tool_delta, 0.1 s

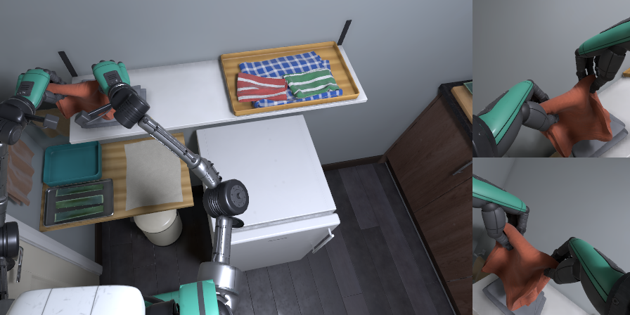R -332 698 591, -38 81 45, -35 -58 74, 2, tips 15 37 125, 22 55 127, 3 54 126, -12 47 122, -28 48 109. L -432 698 573, 16 81 57, -1 58 -82, 3, tips 14 -31 125, 19 -50 125, 4 -49 127, -12 -47 122, -28 -59 109. Base. Camera 1360, 4 88 47, 100 -4 0

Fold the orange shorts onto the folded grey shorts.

R499499498500500500498t502525489i498483493m501492496r500500500l500500500 L502500499500500500497t503476491i501512496m501508496r500500500l500500500
